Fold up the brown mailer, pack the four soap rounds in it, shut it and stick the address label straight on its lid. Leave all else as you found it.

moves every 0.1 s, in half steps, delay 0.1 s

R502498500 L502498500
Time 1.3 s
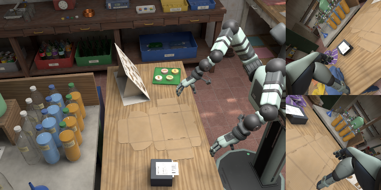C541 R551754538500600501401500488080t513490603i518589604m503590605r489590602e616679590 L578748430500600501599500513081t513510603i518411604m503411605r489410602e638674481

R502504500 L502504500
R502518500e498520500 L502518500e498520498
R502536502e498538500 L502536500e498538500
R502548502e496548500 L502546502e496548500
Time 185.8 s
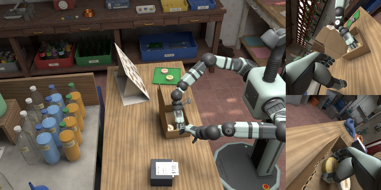C541 R542809523499600500509500400050t512507604i518569605m503572605r489568602e590729586 L547771470478597514562525425061t512498605i518424605m503424605r489424602e640720432

Rt500497500i500503500m500503500r500503500
Rt500493500i500507500m500506500r500509500
Ri500508500m500506500r500509500
Rt500496500m500503500
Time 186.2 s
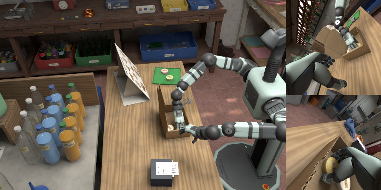C541 R542809523498600500509500400059t512503605i518574605m503576605r489574602e590729586 L547771470478597514562525425061t512498605i518424605m503424605r489424602e640720432

R502492502t500499500
R504454502t500498500i500502500m500501500r500502500
R508414505i500502500r500502500
R509402513500502502500t500498500i500502500m500502500r500503500
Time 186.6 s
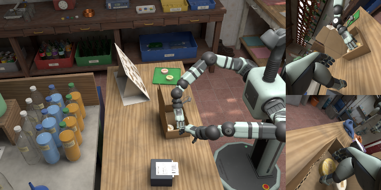C541 R542803523498600500509500400066t512500605i518578605m503579605r489578602e591727586 L547771470478597514562525425061t512498605i518424605m503424605r489424602e640720432

R506414527500504500500e519460530
R500436548500512500500i499501500
R495462570500518500500
R493480592500522500500i500501500
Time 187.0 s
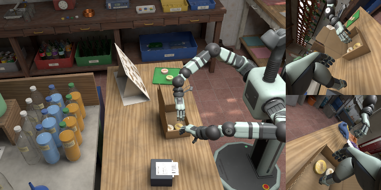C541 R543787530498600500502500400069t512498605i518580605m503580605r489581602e596716593 L547771470478597514562525425061t512498605i518424605m503424605r489424602e640720432

R492492602500526498500
R490496608498528500500
R490498608500528500500
R492498608500528500500
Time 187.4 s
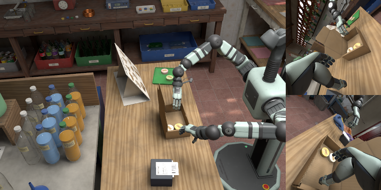C541 R540785552498600500483499401069t512498605i518581605m503580605r489581602e601710606 L547771470478597514562525425061t512498605i518424605m503424605r489424602e640720432

R492498606500528500500
R490498608500528500500
R490498610500528500500
R492498608500528498500e523504554
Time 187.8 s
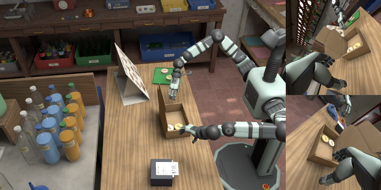C541 R538785574498600500463499407069t512498605i518581605m503580605r489581602e607707619 L547771470478597514562525425061t512498605i518424605m503424605r489424602e640720432

R490496606500528498500
R490498608500528500500
R492498608500528500500
R492496608500528500500
